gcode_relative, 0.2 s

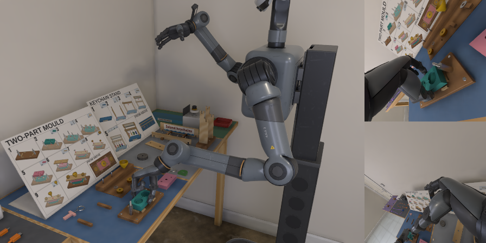R 528 -44 543, -21 88 -42, 98 18 -12, 96, tips 17 -13 122, 29 106 124, 6 107 125, -18 107 121. L 385 426 38, -1 40 -91, -98 -19 -7, 28, tips 17 -15 124, 26 -74 125, 6 -45 64, -14 -43 56. Camera -160 1156 682, 43 -83 -36, -89 -46 1

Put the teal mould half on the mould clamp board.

T2 G91 G1 X-0.7 Y0.2 Z-4.6 A0.0 B0.0 C0.0 S13.4
